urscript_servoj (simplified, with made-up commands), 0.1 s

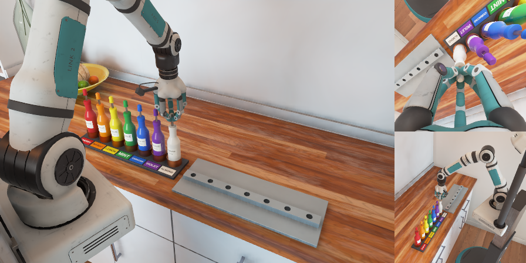R joints -25 25 109 0 45 6, 516 209 215, 1 0 -100, 95 33 1, 9, tips 0 -12 145, 11 -4 145, 6 10 145, -7 10 145, -11 -4 145. Torso joints 861. Base. Camera -40 -514 774, 56 60 -57, 73 -69 -1
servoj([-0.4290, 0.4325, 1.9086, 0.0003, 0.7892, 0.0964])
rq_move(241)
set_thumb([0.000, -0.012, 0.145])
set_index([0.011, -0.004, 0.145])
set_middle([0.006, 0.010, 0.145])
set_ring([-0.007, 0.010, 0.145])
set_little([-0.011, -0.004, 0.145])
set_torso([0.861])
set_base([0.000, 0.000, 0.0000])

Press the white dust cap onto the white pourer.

servoj([-0.4298, 0.4381, 1.9123, 0.0012, 0.7899, 0.0964])
rq_move(255)
set_thumb([0.000, 0.003, 0.136])
set_index([-0.011, 0.004, 0.129])
set_middle([-0.006, -0.008, 0.130])
set_ring([0.006, -0.008, 0.130])
set_little([0.011, 0.003, 0.130])
set_torso([0.860])
set_base([0.000, 0.000, 0.0002])
